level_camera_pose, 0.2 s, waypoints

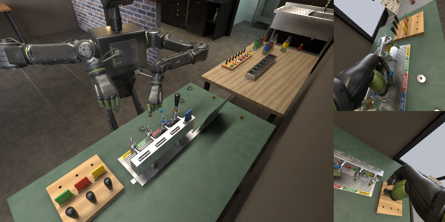R -192 452 494, 1 100 0, 58 0 -82, 8, tips 15 30 125, 15 64 125, 6 43 74, -9 40 66, -22 39 59. L -58 605 643, 0 100 0, 13 0 99, 5, tips 18 -32 106, 18 -60 108, 7 -45 63, -10 -42 57, -22 -42 51. Base. Camera 1590, 2 69 73, 100 -3 0
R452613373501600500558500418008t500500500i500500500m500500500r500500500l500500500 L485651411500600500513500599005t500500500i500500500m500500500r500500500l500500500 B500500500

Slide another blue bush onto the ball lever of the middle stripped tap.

R452613373501600500558500418009t500499500 L485642402500600500513500599000t500496498i501507497r499499499l501501501
